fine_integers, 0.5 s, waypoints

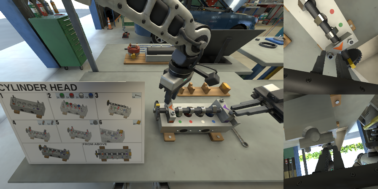R 302 -331 153, 0 88 -47, -100 1 0, 12. L 360 -111 150, 0 0 -100, -65 76 0, 26. Base. Head 0 47. Camera 120 0 430, 68 0 -73, 0 -100 0
30248,-33146,15347,-15514,15640,9406,1222,35962,-11141,15001,-10797,29500,-34,2601,0,0,0,0,8199

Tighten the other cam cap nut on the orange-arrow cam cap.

30235,-33163,15208,-15525,15643,9393,30,35981,-11107,15015,-10795,29492,-44,1,-10,0,0,1,8194
